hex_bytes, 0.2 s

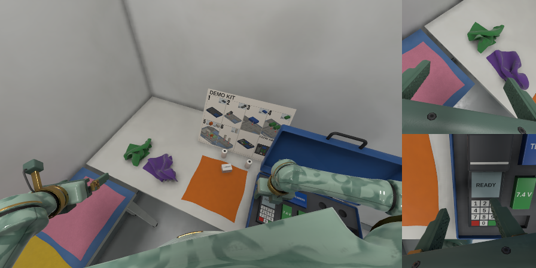R 252 636 189, 1 100 0, 98 0 -18, 61. L -358 471 190, -14 74 65, 98 1 19, 110. Base. Head -12 52. Camera 748, 0 78 62, 100 0 0

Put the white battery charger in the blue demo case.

9306787E9801807756682800800800800800800000800800800800800
